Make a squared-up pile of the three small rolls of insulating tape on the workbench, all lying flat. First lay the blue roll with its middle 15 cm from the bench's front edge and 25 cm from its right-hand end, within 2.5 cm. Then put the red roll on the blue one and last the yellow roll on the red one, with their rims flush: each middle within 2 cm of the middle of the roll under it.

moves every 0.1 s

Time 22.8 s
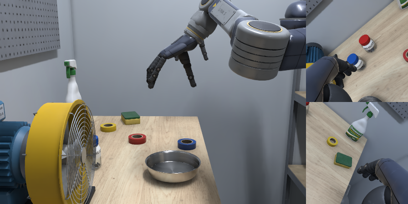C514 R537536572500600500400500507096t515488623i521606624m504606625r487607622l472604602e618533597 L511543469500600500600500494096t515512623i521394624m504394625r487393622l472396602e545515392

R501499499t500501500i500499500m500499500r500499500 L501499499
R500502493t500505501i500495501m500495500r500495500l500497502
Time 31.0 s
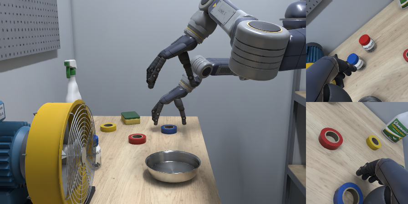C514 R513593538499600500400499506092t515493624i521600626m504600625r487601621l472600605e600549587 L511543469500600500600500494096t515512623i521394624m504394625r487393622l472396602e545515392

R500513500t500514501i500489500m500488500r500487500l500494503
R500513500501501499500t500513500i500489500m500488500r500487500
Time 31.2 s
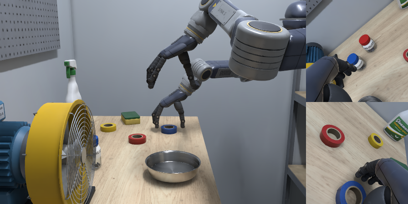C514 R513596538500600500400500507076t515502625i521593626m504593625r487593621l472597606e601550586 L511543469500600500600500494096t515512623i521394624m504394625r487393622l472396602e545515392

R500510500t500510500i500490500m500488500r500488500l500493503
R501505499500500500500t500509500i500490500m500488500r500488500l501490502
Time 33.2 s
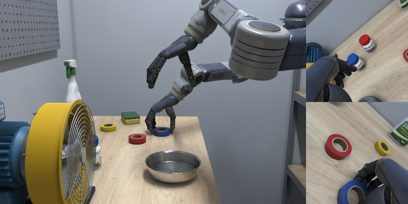C514 R505598531500600500400500507054t516511624i521580625m504581626r487573622l472575609e590551581 L511543469500600500600500494096t515512623i521394624m504394625r487393622l472396602e545515392

hold
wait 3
Rt499518498m501492498
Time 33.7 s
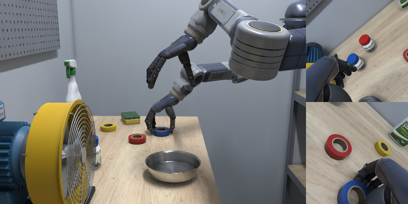C514 R505598531500600501400500507054t515511624i521580625m504581626r487573622l472575609e590551581 L511543469500600500600500494096t515512623i521394624m504394625r487393622l472396602e545515392

R501500499
hold
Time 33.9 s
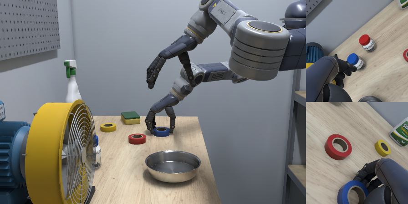C514 R505598531500600500400500507054t515511624i521580625m504581625r487574622l472575609e590551581 L511543469500600500600500494096t515512623i521394624m504394625r487393622l472396602e545515392

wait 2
R501501500t500509499i500495499m500496499
Rt501500500i499500500m500499500
Rt500499500i500502500m500502500r500502500l500502500
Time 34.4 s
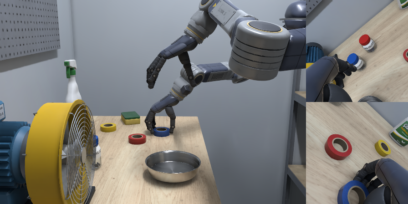C514 R504598531500600500400500507055t514510624i522580625m504581625r487573621l472575609e590551581 L511543469500600500600500494096t515512623i521394624m504394625r487393622l472396602e545515392

Rt500498500i500503500m500503500r500503500l500503500
R501498499t500497500i500504500m500504500r500505500l500505500
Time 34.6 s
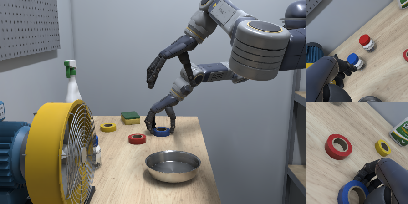C514 R505599531500600500400500507058t515509624i521582625m504583625r487575622l472577609e590551581 L511543469500600500600500494096t515512623i521394624m504394625r487393622l472396602e545515392

R501493499t500493500i500508500m500507500r500512500l500511500
R498486497t500486500i500515500m500515500r500522500l500518497
